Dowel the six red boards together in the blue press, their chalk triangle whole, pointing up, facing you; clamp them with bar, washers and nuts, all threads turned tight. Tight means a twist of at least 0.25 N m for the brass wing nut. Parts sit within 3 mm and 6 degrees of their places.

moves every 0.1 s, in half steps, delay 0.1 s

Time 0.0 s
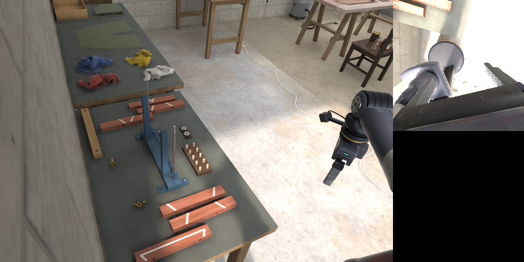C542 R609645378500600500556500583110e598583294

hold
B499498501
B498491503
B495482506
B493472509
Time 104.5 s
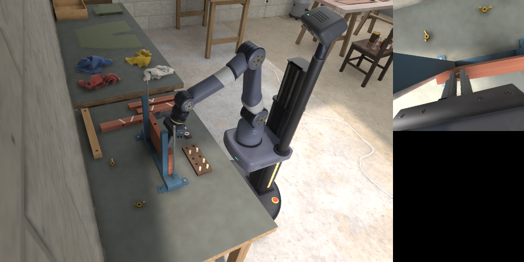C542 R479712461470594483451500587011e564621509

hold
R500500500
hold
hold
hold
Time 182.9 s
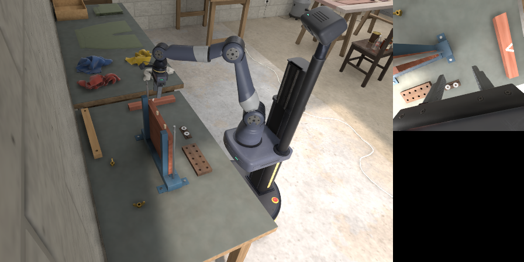C542 R459704549491599495467502594061e546628533

R474568602504496493500
R472572601504496493500
R473570600504498493500
R475572601505496496500
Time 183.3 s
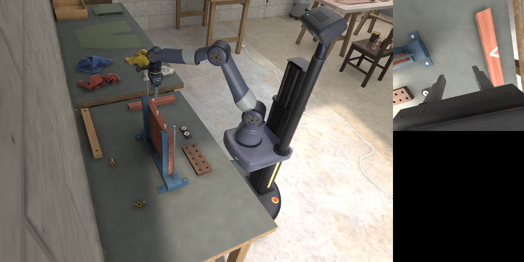C542 R453720572497600497464502593061e532639544

R475572601504496498500
R476574595504496498500
R479574587504496498500
R486564565504496498500
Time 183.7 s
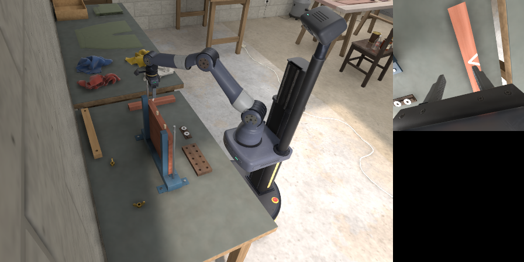C542 R448736592500600499461501592061e522655556

R491556542
R496538517
R501520503
R501508498
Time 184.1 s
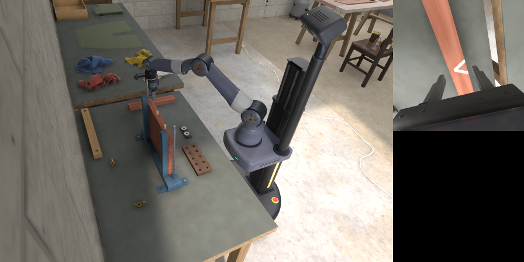C542 R447745598500600500460500592061e519662560

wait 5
R501498498
hold
hold
R501502498
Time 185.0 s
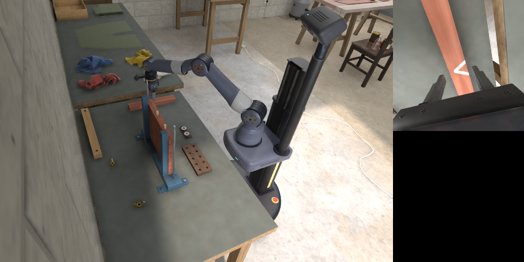C542 R446746598500600500460500592061e519662560

R502508497
R502520497
R503528499
R502534501
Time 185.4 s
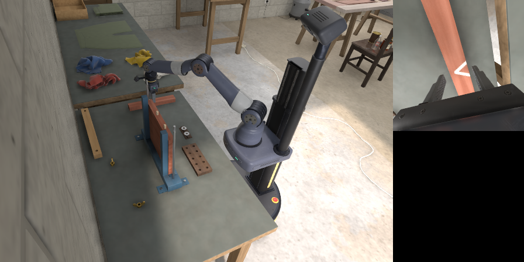C542 R447749597500600500460500592061e518663560

R503534499
R501526498
R501516498
hold
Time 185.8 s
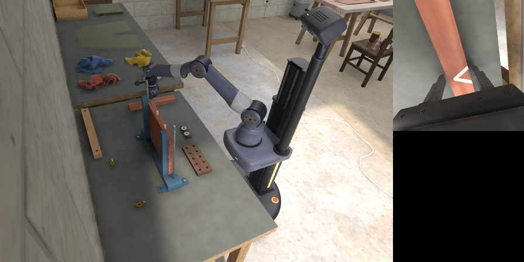C542 R447755597500600500460500592061e517666560

hold
hold
R502498501500500500460
R502498501500500500460
R501498498500500500460
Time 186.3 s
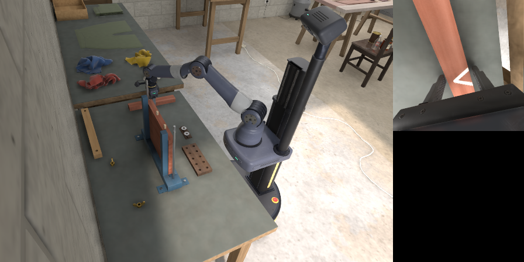C542 R447756597500600500460500592056e517666561

R501498498500500500460
R501498498500500500460
R503498499500500500490
R503494499500500500490
R501488498500500500490
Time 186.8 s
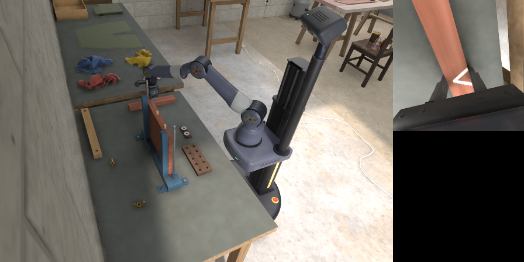C542 R447756597500600500460500592044e517666560

R500472500
R500454500
R506434487499506504500
R509420465495518511500
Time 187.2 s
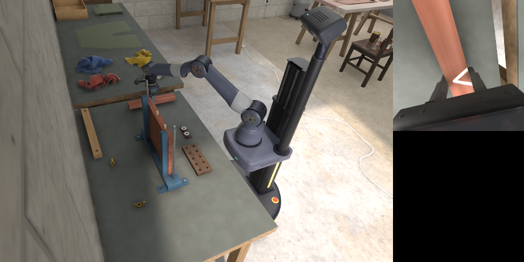C542 R446750597500600500461500592044e519661559

R515412441490530515500
R519408424488538518500
R523406414487540520500
R524406413486538522500
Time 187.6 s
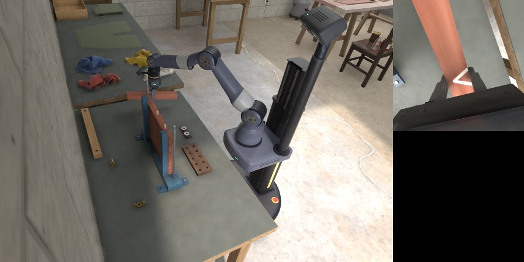C542 R449731584487599495483503599044e532642550

R526406409486540522500
R528408410486538522500
R529408409485538523500
R529410412485536523500
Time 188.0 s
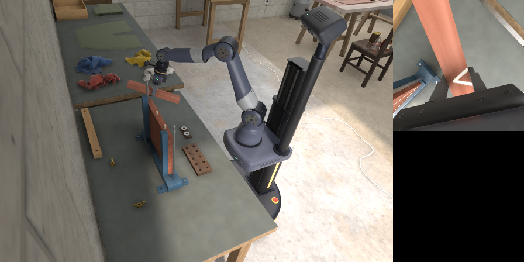C542 R455711565468594491512513598044e551626538

R530410414485536523500
R530410414482536524500
R529412412480536527500
R530412410479534529500
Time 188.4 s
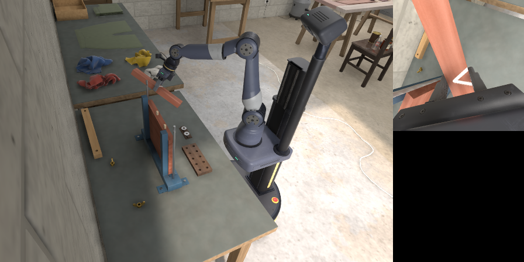C542 R461691545449586492535530589044e573618527

R528414406476532532500
R522416400473530535500
R512422393466526537500
R501430388462522540500
